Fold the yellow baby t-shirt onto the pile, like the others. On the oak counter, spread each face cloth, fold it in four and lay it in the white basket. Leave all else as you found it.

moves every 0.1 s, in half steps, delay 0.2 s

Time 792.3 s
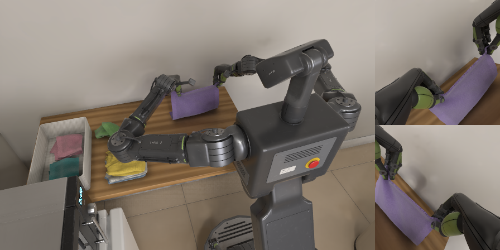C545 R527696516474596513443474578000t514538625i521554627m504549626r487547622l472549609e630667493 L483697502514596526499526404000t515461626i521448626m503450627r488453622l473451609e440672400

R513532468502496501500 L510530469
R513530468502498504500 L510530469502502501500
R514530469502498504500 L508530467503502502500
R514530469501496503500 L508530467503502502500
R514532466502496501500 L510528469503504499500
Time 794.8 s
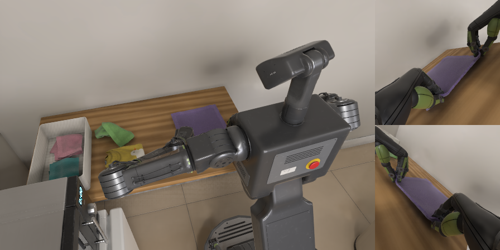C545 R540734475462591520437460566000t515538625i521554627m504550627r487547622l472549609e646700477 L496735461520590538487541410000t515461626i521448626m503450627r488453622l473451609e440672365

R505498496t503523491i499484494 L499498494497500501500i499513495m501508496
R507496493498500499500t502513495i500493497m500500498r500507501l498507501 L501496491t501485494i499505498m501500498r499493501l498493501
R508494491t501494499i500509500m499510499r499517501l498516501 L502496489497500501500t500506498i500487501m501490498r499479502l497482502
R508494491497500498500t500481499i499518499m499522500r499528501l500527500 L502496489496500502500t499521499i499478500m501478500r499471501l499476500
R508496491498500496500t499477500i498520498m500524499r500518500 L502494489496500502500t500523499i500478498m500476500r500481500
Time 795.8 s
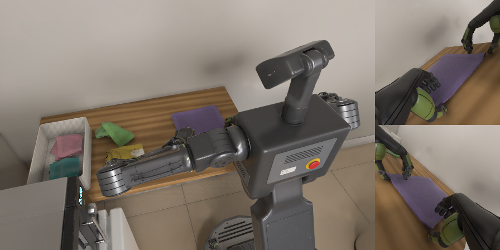C545 R542733472465592516436464568044t515517624i521576625m504576625r488573622l472577610e646699478 L496735457519592533486536408043t515481624i521424625m504424625r487426622l472424609e440668364

R507496493498500496500 L504494490496500500500t500499500
R507494493498500496500 L504494490494500501500
R507494493495500497500 L502494492494500501500
R506494494495500497500 L502492492494500501500
R506492494496500495500 L502492492494500501500
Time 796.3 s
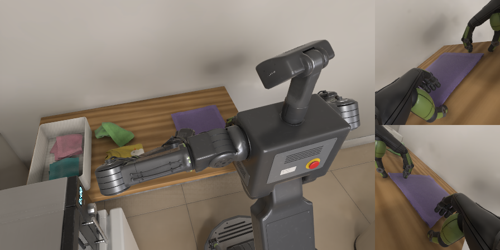C545 R543733470468594514435468569044t515517624i521576625m504576625r487577622l472579609e645698479 L496734455518594529486532406044t515483624i521424625m504423625r488423622l473421609e440665364

R507492493 L502492492494500501500
R505494496498500499500
R504498498
hold
hold
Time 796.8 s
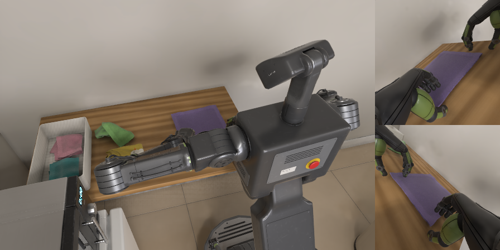C545 R544731469471595510434472570044t515517624i521576625m504576625r487577622l472579609e645697480 L496733453517595525486528405044t515483624i521424625m504423625r488423622l473421609e440663364

hold
hold
hold
L503500499
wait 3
R502476504496504495500t500504500i500496500m500496500r500496500l501496500 L501474503494494501500t500498500i500501500r500504500l500504500
R501454510493508493500 L498454508490490501500t500491499i500504500m500502500
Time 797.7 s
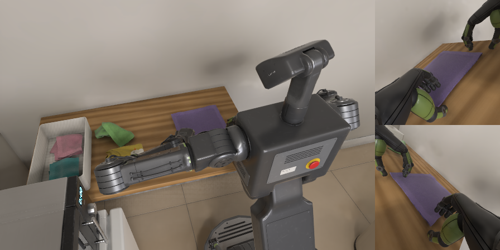C545 R544731469471595510434472570044t515517624i521576625m504576625r487577622l472579609e645697480 L496733454517595525486528405044t515483624i521424625m504423625r488423622l473421609e440663364

R499456513491510492500t500501500i500501500m500501500l500497500e471472524 L495456511487490502500t500497500i500501500m500501500
R498470515491512492500t500506499i500499500m500499500e470476522 L496470514487490502500t500491499i500505500m500503500
R495482520493514496500t500499500i500501500m500501500 L496482518491488499500t500500501i500501500m500501500
R494490522495516497500t500507499i500496500m500498500 L494490522494484499500t500492499i500505500m500503500
R492492525495516497500t501513497i500493499m500496499 L493494526494484499500t500504500i500499500
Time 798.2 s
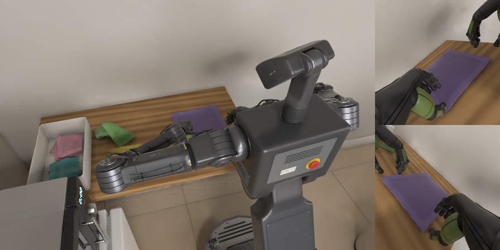C545 R544723471477597506438481576039t515521624i521574625m504575625r487573622l472575609e639692484 L494725456515597518493519402036t515477624i521427625m504425625r488427622l473425609e439663365

R488492530494516499500t501517496i499491499m500495499 L491494530494484499500t500504500i500499500
R487496537494516499500t500494502i500502501m500500501 L487494537496482500500
R485496540497516498500t499488503i500505501 L487496541496482500500e504540540
R483496543497516498500 L486496545496484500500e505536545
R481496547494516499500 L485496547494484499500
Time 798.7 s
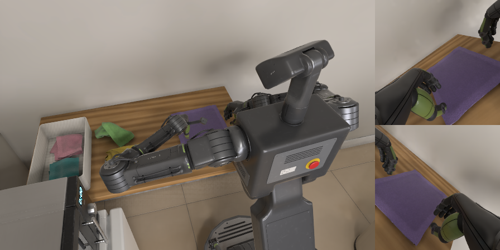C545 R540722481481598503451488586026t516530623i521569625m504571625r487573622l472575609e633691486 L491724465514598514511512401035t515478624i521428625m504428625r488427622l473425609e439673372

R478496552494518499500 L483496551494484499500
R477496549497516498500e469488509 L485496552496484500500
R487498529 L492496533497490501500
R498498508500502500500 L499498509
hold
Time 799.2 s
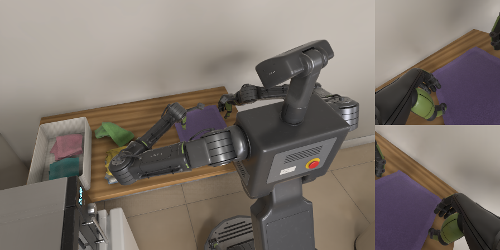C545 R534721494483599501464493593035t515522624i521572625m504572626r487573622l472575609e626689488 L486723479514599510525507403035t515478624i521428625m504428625r488427622l473425609e442683385

hold
R503498499
hold
R498504503500502500500 L500502504
R493514507498506499500 L495512509498498499500
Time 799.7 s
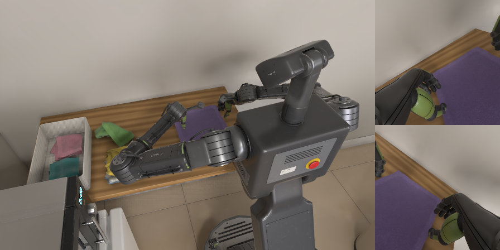C545 R534721494483599501465493593035t515522624i521572625m504572626r487573622l472575609e625689488 L486723479513599510525507403035t515478624i521428625m504428625r488427622l473425609e442684387

R490522508497508501500 L493518512
R489524507497508501500 L494522510496496500500
R493524507498508499500 L498522508
R498526508498506499500 L499522506
R499526506 L499522506
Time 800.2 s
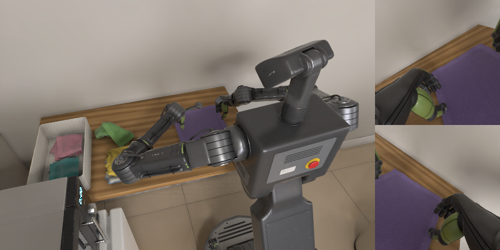C545 R531726496483599500470495595035t515522624i521572625m504572626r487573622l472575609e622691487 L484727482514599508527504404035t515478624i521428625m504428625r488427622l473425609e443686388

R500526504 L501522506500500500500
R502520501500500500500 L501518503
R503510502
R503500499
hold
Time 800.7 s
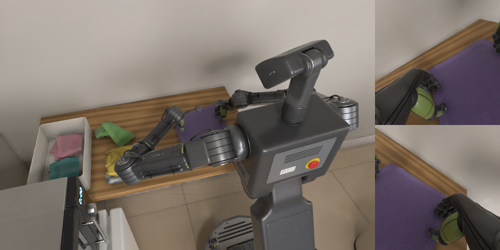C545 R530733498484599499472497596035t515522624i521572625m504572626r487573622l472575609e621694485 L483734483514599508527504404035t515478624i521428625m504428625r488427622l473425609e444689389

hold
R503502499 L503502499
R503506499 L503506499
R503506499 L504508498
R501506498 L501506498
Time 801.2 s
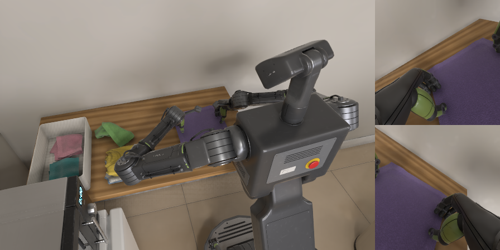C545 R530734498484599499472497596035t515522624i521572625m504572626r487573622l472575609e622695485 L483735483514599508527504404035t515478624i521428625m504428625r488427622l473425609e444690389

L501504498
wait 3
L501502498t499500501
hold
Rt501499500m501500500
Lm499500501
hold
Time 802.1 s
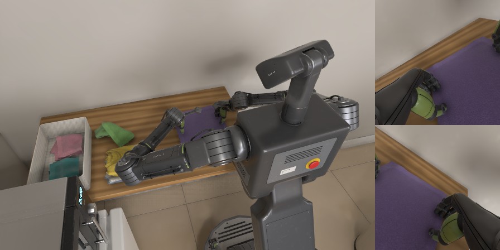C545 R530735498484599499472496596035t515522624i521572625m504572625r487573622l472575609e621695485 L483736483514599508527504404035t515478625i521428625m504428625r488427622l473425609e444690389

Rt500505500i500496500m500495500r500494500l500495500 Lt499494499i500505500m500505500r500505500l500504500
L501504498m500505500
Ri500496500m499495500r500494499l500495500 Lt500494500i500505500m500505500r500505500l500505500
Rt500505500i500496500m499495500r500494499l500495500 L504504498t500496500i500505500m500505500r500505500l500505500
Ri500496500m500495500r500494500l500495500 Lt500496500i500505500m500505500r500505500l500505500
Rt500505500i500496500m500495500l501495500 Lt500495500i500505500m500505500r500505500l500505500
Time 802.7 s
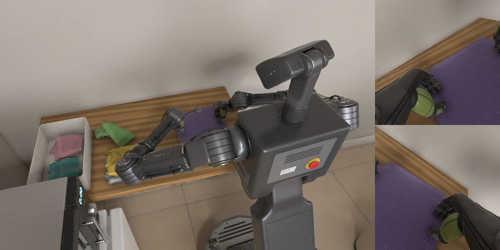C545 R530735498484599499472496596026t515526624i521568625m504567625r487566622l472569609e621695485 L483736484514599508527504404025t515473625i521433625m504433625r488433622l472430609e445690389

Rt500505500i500496500m500495500r500495500l501495500 Lt500495500i500505500m500505500r500505500l500506500
Rt500505500i500496500m500495500r500495500l500495500 Lt500495500i500505500m500505500r500505500l500506500
Rt500505500i500496500m500494500r500495500l500495500 Lt500495500i500505500m500505500r500505500l500506500
Rt499505500i500495500m500494500r500495500l500495500 Lt500494500i500505500m500505500r500505500l500506500
Rt499505500i500495500m500494500r500494500l500495500 Lt500494500i500505500m500504500r500505500l500506500
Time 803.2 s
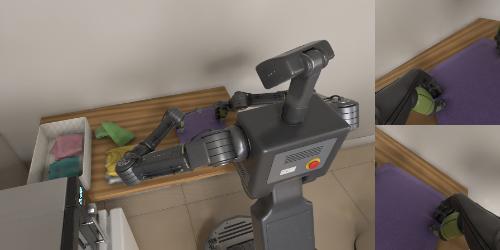C545 R530735498484599499472496596013t516533625i521561625m504560626r487558622l472561609e621695485 L483736484514599508527504404012t515468625i521441625m504441625r488441622l472439609e445690389

Rt499505500i500495500m500494500r500494500l500495500 Lt500494500i500506500m500504501r500505500l500506500
Rt500506500i500495500m500494500r500494500l500495500 Lt499493499i500506499m500504500r500505500l501506500
Rt500507499i500494500m500493499r500495500l500495500 Lt499491499i500507498m500505500r500505500l501505500
Rt500505499i500493499m500497499l500495500 Lt499496499i500507498m500506500r500505500
Rt500504498i500492498 Lt500491497i499505498m500502499
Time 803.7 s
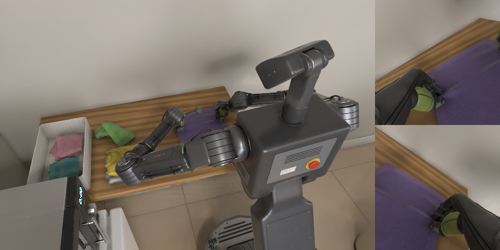C545 R530735498484599499472496596004t515536626i521556626m504554627r487550622l472554609e621695485 L483736484514599508527504404003t516464626i521446626m504446626r488448622l472448610e445690389

Rt500510497i499495498m501495498 Lt500483494i498510496m501504497
Rt501518494i499492497m501494497 Lt501474491i498513495m501506496
Rt502525491i499488495m501492496 Lt502473490i498515495
Rt502527490i499487495
hold
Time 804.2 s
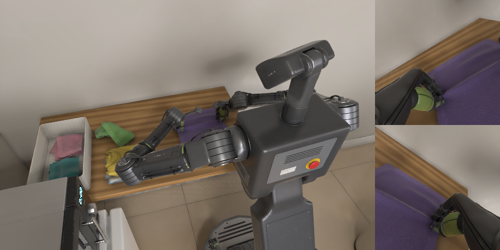C545 R530735498484599499472496596001t515536626i521553626m504552626r487547622l472549609e621695485 L484736484514599508527504404001t515463626i521447626m504447625r488453622l473451610e445690389

hold
hold
hold
R504504500
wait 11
R503488499e499488506 L501490498
R503472499 L501476498
R504464500m500491496 L502464501
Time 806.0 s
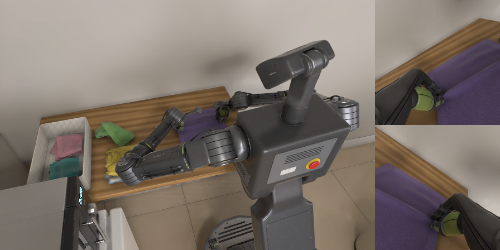C545 R530735498484599499472496596000t516537626i522553626m504552626r487547622l472549609e621695485 L484736484514599508527504404000t515462626i519448626m504447625r488453622l473451610e445690389

R506462499 L504460500
R506462499 L504462500
R506462499 L506464501
R506466499 L505464503
R504466500 L505466503
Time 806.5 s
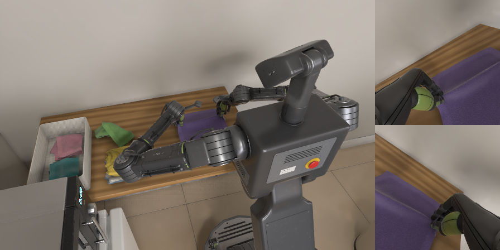C545 R531726498484599499472497596000t516538625i522553626m503551626r487547622l472549609e621691487 L484727484514599508527504404000t515462626i519447626m504447626r488453622l473451610e444688390

R508466502500502500500 L507466504
R510466504 L510464506
R513466506e506478509 L513464510
R515464507 L514466511500502500500
R517464510502502501500 L516466512502502501500
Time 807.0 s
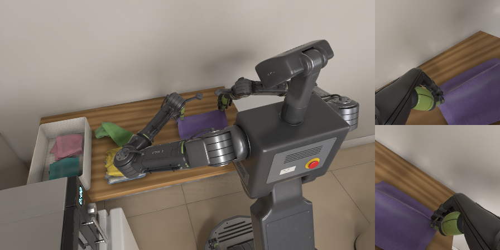C545 R532717499484599499473497596000t516539625i522553626m503551626r487547622l472549609e621687488 L485718486514599508527504404000t515462626i519447626m504447626r488453622l473451610e443686394

R519468512 L519466512
R520470513 L522468514e503494530
R520470513 L521470515
R522474514500502500500 L520474517500502500500
R521476515 L520478517
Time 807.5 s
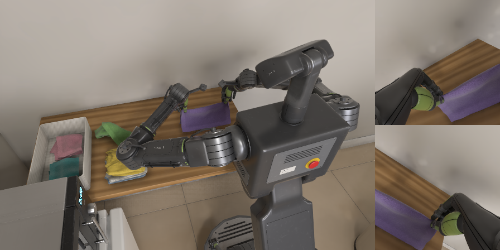C545 R536709502484599500474496596000t516539625i522553626m503551626r487547622l472549609e624682490 L489710489514599508526505404000t515462626i519447626m504447626r488453622l473451610e445685401

R521480515 L521482515502502501500
R522486514502500501500 L521484515
R521488515 L520488517
R521488515502502501500 L521488520503500499500
R523488519 L520490521
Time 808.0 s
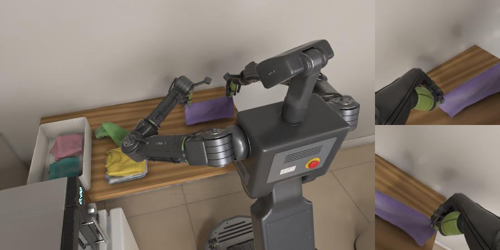C545 R542703507483599501475495597000t516539625i522553626m503551626r487547622l472549609e629679491 L494705495513599509525505403000t515462626i519447626m504447626r488453622l473451610e447685410

R523490519 L520490521502502501500
R524490522503502499500 L524490522
R521490523 L523490524502500501500
R523492524e524488499 L522490525502500501500
R525492525502500501500 L522492525502502501500
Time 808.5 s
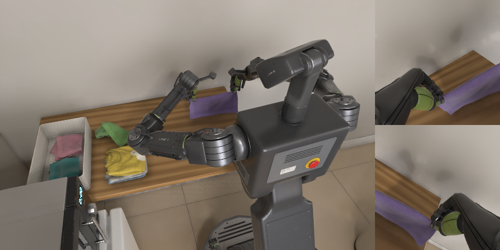C545 R547701512483599502476494597000t516539625i522553626m503551626r487547622l472549609e635678490 L499703500513599510524506403000t515462626i519447626m504447626r488453622l473451610e451685418

R526494526502502501500 L524494526503502499500
R526496526 L525494527
R525496527 L524494529502500501500
R524496526502500501500 L524496526
R515496514 L514498516502500501500
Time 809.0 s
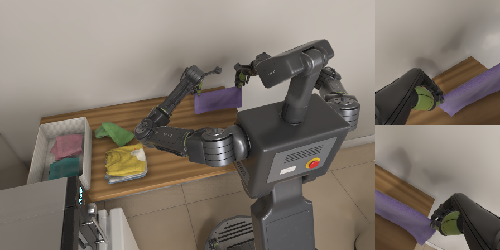C545 R554700520483598504477492597000t516539625i522553626m503551626r487547622l472549609e642676489 L506701509513598511523508403000t515462626i519447626m504447626r488453622l473451610e456686426

hold
hold
R499498497
hold
hold
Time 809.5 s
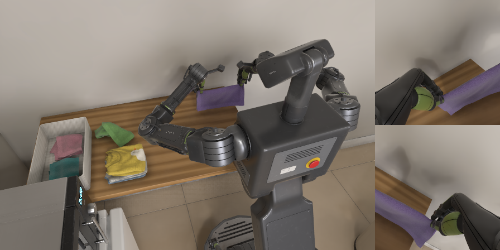C545 R556699523483598504477492597000t516539625i522553626m503551626r487547622l472549609e645676489 L508701512513598512523509403000t515462626i519447626m504447626r488453622l473451610e460686430

hold
hold
R499498497
hold
hold
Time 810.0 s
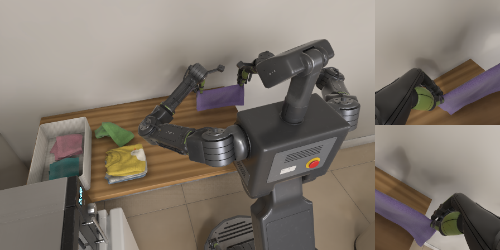C545 R557700523483598504477492597000t516539625i522553626m503551626r487547622l472549609e645676489 L508701512513598512523509403000t515462626i519447626m504447626r488453622l473451610e459686430

R501498498
hold
hold
hold
hold
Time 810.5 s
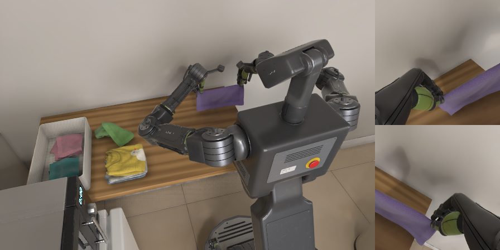C545 R556700523483598504477492597000t516539625i522553626m503551626r487547622l472549609e645676489 L508701512513598512523509403000t515462626i519447626m504447626r488453622l473451610e459686430

hold
hold
hold
hold
hold
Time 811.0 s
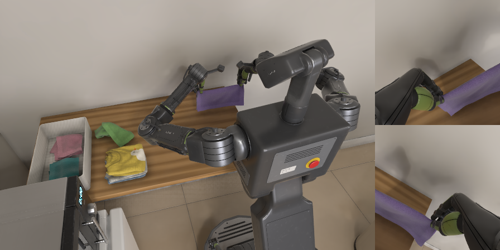C545 R556700523483598504477492597000t516539625i522553626m503551626r487547622l472549609e645676489 L508701512513598512523509403000t515462626i519447626m504447626r488453622l473451610e459686430

hold
hold
hold
hold
hold
R501500498 L501500498
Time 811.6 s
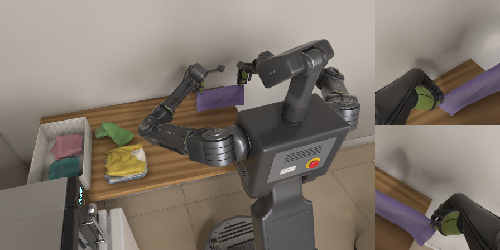C545 R556700523483598504477492597000t516539625i522553626m503551626r487547622l472549609e645676489 L508701512513598512523509403000t515462626i519447626m504447626r488453622l473451610e459686430

R500512504 L500512504
R498526511503500499500 L498524511502500501500
R496530510 L498526511
R498526503502500501500 L498526503504500500500
R502522497504500500500 L501522494
R504520486506500501500 L503518483506500501500
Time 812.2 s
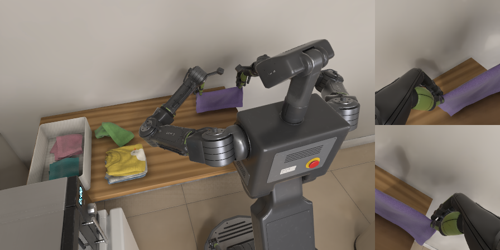C545 R556705526483598505477491597000t516539625i522553626m503551626r487547622l472549609e644678488 L508706515512598513523510403000t515462626i519447626m504447626r488453622l473451610e460688430

R506516475508500502500 L507514474508500502500
R507514469508500502500 L508514467506500501500
R508514467506500501500 L508514467506500501500
R508516467506500501500e511506493 L508516467506500501500
R507516469e511508493 L507518469506500501500
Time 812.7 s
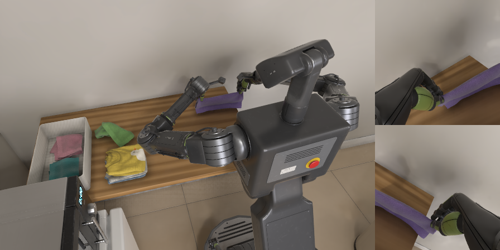C545 R557711521481598511477484596000t516539625i522553626m503551626r487547622l472549609e647683486 L509711509511598518523516404000t515462626i519447626m504447626r488453622l473451610e458692424

R506516471504500500500e508514491 L507518474506500501500
R505518473506500501500e508516491 L507518474504502500500
R507518474506500501500 L507518474504500500500e492506479
R507518474504500500500 L507518474506500501500e494508480
R507518474506500501500 L507516474
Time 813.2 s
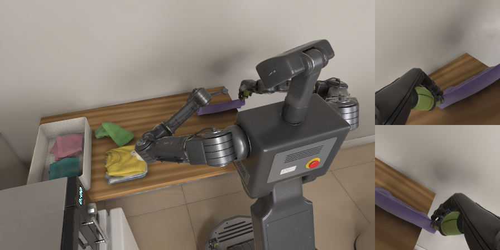C545 R559716514480597516478479595000t516539625i522553626m503551626r487547622l472549609e650686483 L511717502510597524522521405000t515462626i519447626m504447626r488453622l473451610e456696417

R507520474 L505518473503500502500
R505518473505500503500 L506518475506500501500
R505518473506500501500 L506518475506500501500
R507518474506500501500 L507518474506500501500
R508518472506500501500 L508518472506500501500
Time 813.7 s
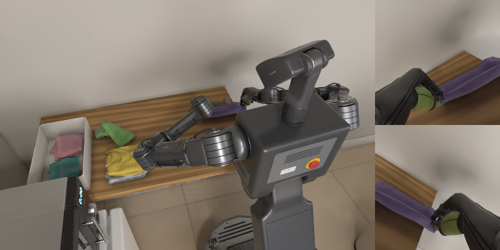C545 R560722507479595521478474594000t516539625i522553626m503551626r487547622l472549609e653690480 L512722496509595529522526406000t515462625i519447626m504447626r488453622l473451610e455699411

R508516472506500501500 L507518474508500502500
R507518474508500502500 L507518474508500502500
R505518473508500502500 L507518474506500501500
R506516471509500501500 L507516474506500501500
R506516471509500501500e502512489 L505516473508500502500
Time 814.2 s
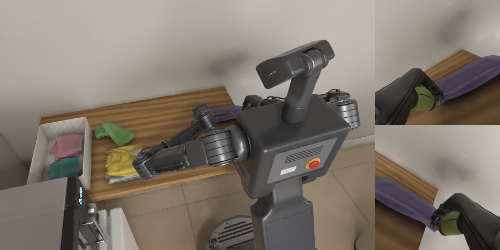C545 R562727500477593528479468592000t516539625i522553626m503551626r487547622l472549609e654695476 L514728489508593535521533408000t515462625i519447626m504447626r488453622l473451610e455703403

R508518472506500501500 L506516471508500502500
R507516474506500501500 L508518472508500502500
R506518471508500502500 L508518472508500502500
R505516473508500502500 L507514474508500502500
R504508482 L505508484504500500500
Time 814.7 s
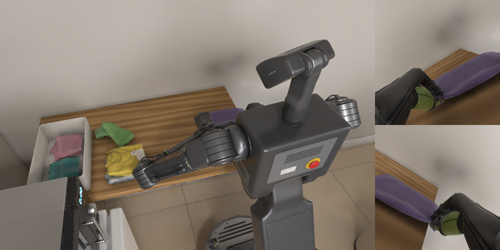C545 R563732493476591534479461590000t516539625i522553626m503551626r487547622l472549609e655700472 L516733482506591542521540411000t515462625i519447626m504447626r488453622l473451610e455706395

hold
hold
hold
hold
R501498498
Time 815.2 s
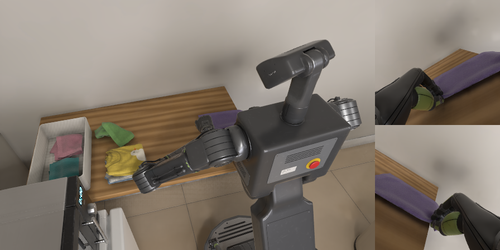C545 R564734490475590537480458589000t516539625i522553626m503551626r487547622l472549609e656703470 L516734479505590544521542412000t515462625i519447626m504447626r488453622l473451610e456707391

L499500497
hold
L499498497
L499498497
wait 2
R502498497498500499500t501520492i498490496m501496497r500503500l499503500 L500498496498500499500t502479492i501511496m500504498r499497500l499497500
R501496494496500500500t500502498i499505500m501509500r499515502l497513502 L501496494496500500500t501497497i502495500m500492500r499490501l496487502
R502494492494500499500t499481499i499520500m500525501r498529501l498525501 L502494492494500499500t500518499i501478500m500482500r499473501l498473501
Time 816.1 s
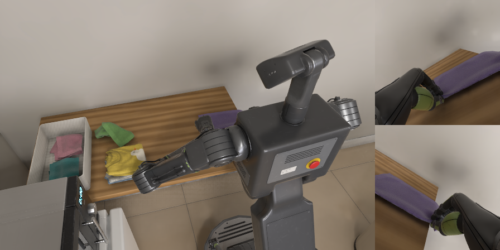C545 R564734490475590537480458589000t516539625i522553626m503551626r487547622l472549609e656702470 L516734479505590544521542412000t515462625i519447626m504447626r488453622l473451610e455707391

R502494492494500499500t500474500i499523500m500527500r499528500l501526500 L504492493494500499500t500525499i500475499m500479500r500472501l501472499
R501494494494500499500t500475500i500518499m500519499r501518498l502517499 L502494492494500499500t500525500i500479499r501482499
R501494494494500499500t500488500i500511499r502508498l501510499 L502494492494500499500t500512500m500489500r501491498l502491498e494492510
R502494492494500499500i500505499l501505499 L501494494494500499500r501495499
R502494492494500499500 L503496495492500498500
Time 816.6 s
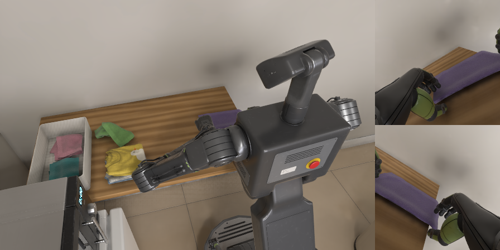C545 R564733489477592532479464591045t515517625i521575626m504578626r486578622l471577610e656702471 L516734478507592539521537410044t515483624i521423626m504425626r487424623l472421610e455706392

R501494494494500499500 L503494495492500498500r500499500
R500496496494500499500l501501500 L501494494494500499500
R503496495494500499500 L501494494494500499500
R503496495494500499500 L501496494494500499500
R502496497 L502496497
